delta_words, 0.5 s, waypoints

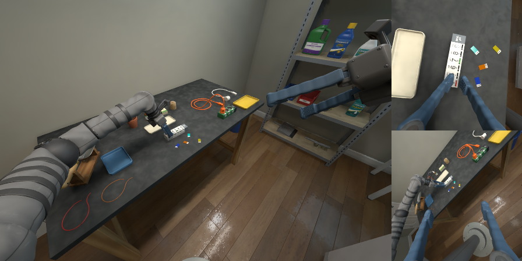R 237 181 302, -46 73 50, 89 41 22, 124. L -155 526 589, 27 94 21, 66 -2 -75, 16. Camera 1435, 0 65 76, 100 0 0

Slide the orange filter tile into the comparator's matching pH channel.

L up 20 tipaway 3 cw 11 tipleft 2 close 7
